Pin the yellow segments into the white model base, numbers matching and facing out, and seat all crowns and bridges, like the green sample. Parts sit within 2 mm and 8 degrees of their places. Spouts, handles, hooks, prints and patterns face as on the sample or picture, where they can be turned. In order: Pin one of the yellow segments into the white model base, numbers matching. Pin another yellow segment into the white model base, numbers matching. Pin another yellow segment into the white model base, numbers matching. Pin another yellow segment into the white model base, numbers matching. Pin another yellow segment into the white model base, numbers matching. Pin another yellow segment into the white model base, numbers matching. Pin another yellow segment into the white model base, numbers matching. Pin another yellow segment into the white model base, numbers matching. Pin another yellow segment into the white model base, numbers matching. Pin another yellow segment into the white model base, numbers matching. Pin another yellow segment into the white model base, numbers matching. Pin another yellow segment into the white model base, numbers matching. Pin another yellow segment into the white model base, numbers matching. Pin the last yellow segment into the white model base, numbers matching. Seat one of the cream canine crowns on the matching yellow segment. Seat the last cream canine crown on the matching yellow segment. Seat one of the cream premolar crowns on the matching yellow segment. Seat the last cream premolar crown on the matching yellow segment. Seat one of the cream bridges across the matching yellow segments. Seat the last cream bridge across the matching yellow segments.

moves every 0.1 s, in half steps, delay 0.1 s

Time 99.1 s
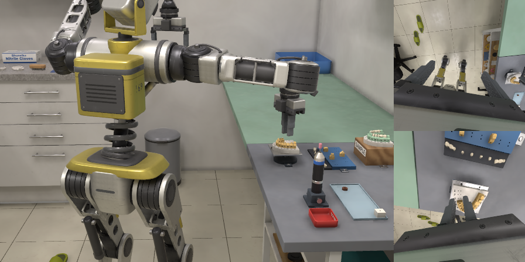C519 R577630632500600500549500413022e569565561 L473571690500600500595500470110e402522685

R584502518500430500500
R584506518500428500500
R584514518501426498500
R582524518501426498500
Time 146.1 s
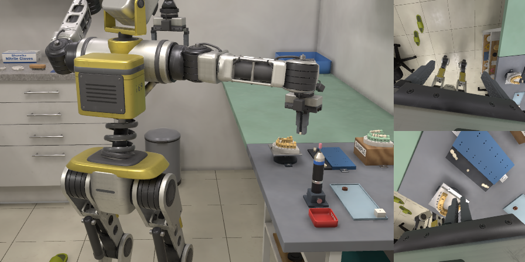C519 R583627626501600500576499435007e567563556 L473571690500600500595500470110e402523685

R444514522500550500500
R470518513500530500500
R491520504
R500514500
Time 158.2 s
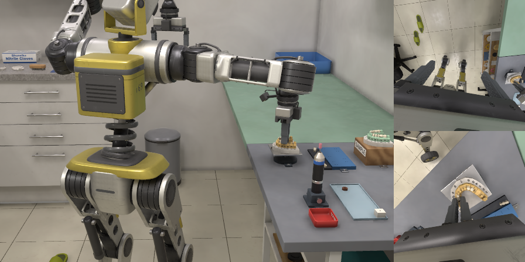C519 R571633620500600500541500591007e563563550 L473571690500600500595500470110e402523685

hold
hold
R500496500
R500486500
R513478512500498500520
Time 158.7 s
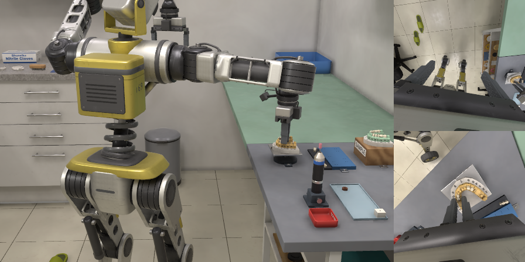C519 R571633620500600500541500591012e563563550 L473571690500600500595500470110e402523685

R542478536500494500500
R571486558500490500500
R587494571500488500500
R592510574500488500500
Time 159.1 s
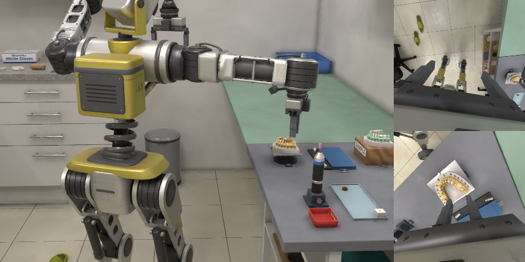C519 R582629629499600500536500593032e567563557 L473571690500600500595500470110e402523685

R590530574501488498500
R575550559501488498500
R549562540501490498500
R526560519501494498500
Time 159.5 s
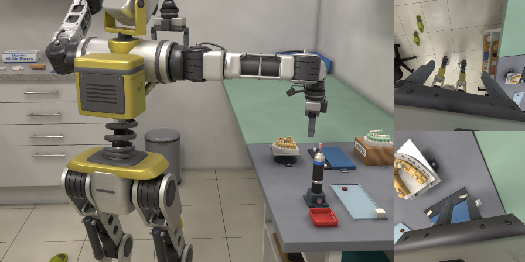C519 R599636644499600500527500596032e573563577 L474571690500600500595500470110e402523685

R511544505
R504524499
R500510500
hold
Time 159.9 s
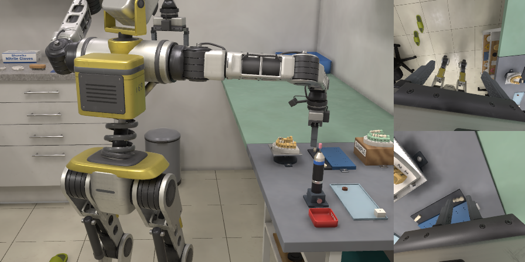C519 R602645646500600500525500597032e574565583 L473571690500600500595500470110e402523685

hold
hold
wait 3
R499510496500498500500
R498520493
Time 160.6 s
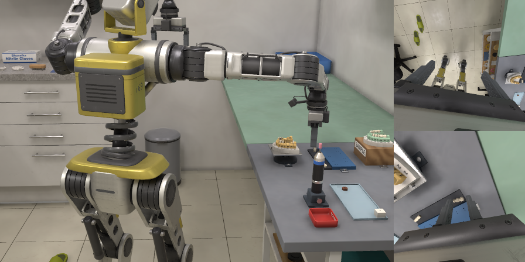C519 R602645646500600500525500597032e574565583 L473571690500600500595500470110e402523685

R498520493
R499514498
R500510500
hold
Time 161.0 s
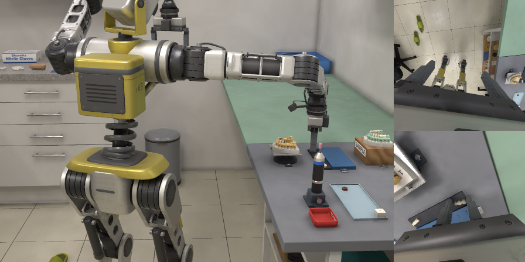C519 R601649644500600500525500597032e574565583 L473571690500600500595500470110e402523685

R500502500
R500502500500500500494
hold
R500500500500500500494
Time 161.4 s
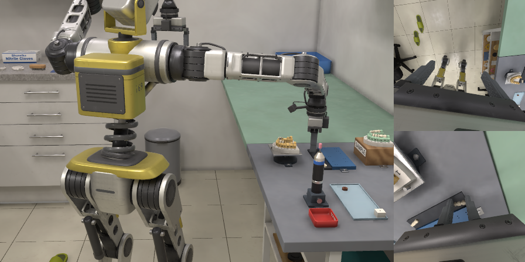C519 R601649644500600500525500597028e574566584 L473571690500600500595500470110e402523685

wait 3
R500496500
R500494500500498500500
R496496499500482500500
R492500498500466500500
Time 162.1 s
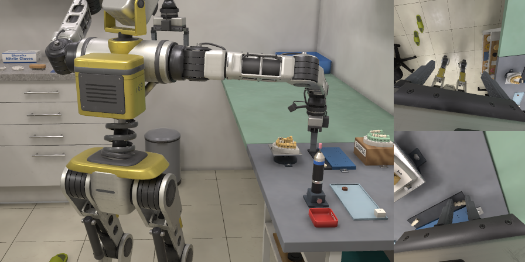C519 R601649644500600500524500597027e574566584 L473571690500600500595500470110e402523685

R492502498500464500500
R492502498500468500500
R494502498500480500500
R498504499
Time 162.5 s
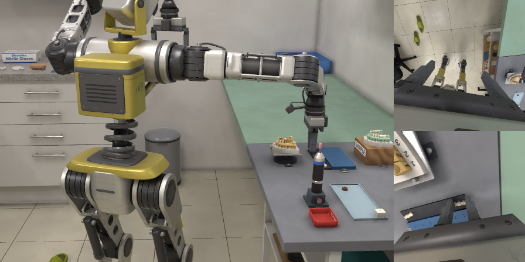C519 R600649644500600500499500600027e574565583 L473571690500600500595500470110e402523685

R500504500
hold
hold
R500500500500500500510
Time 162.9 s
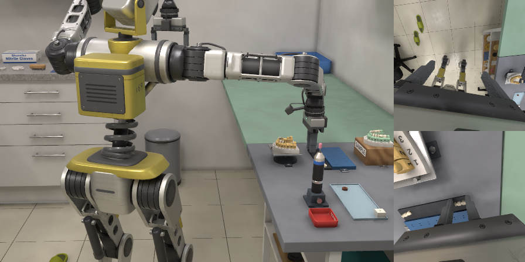C519 R599649644500600500496500600027e574566583 L473571690500600500595500470110e402523685

R500500500500500500504
hold
hold
R500498500
R500488500
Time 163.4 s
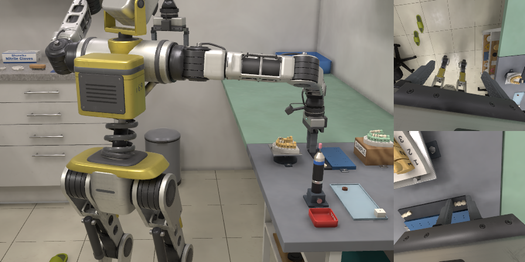C519 R599649644500600500496500600031e574566583 L473571690500600500595500470110e402523685

R500480500500504500494
R500482500500526500500
R500490500500552500494
R502492501500568500500
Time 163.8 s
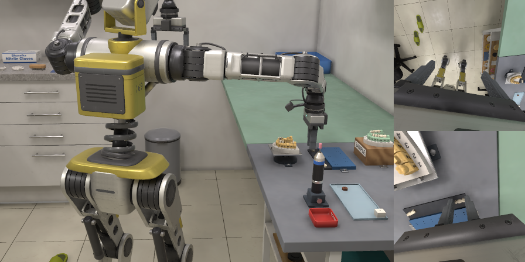C519 R599646644500600500505500600025e574565581 L473571690500600500595500470110e402523685

R502492501500574500494e503492503
R504494501500578500500
R505494503500578500500
R506498502500578500500
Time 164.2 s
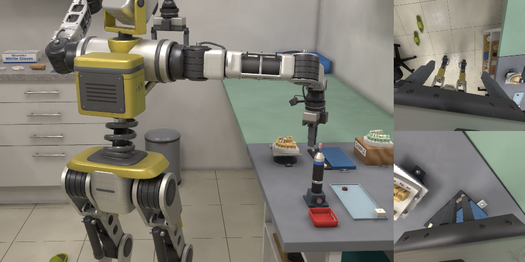C519 R600644644500600500556500583013e574564582 L473571690500600500595500470110e402522685

R506500502500578500500
R508502502500578500500
R508504502500576500500
R504504501500560500500
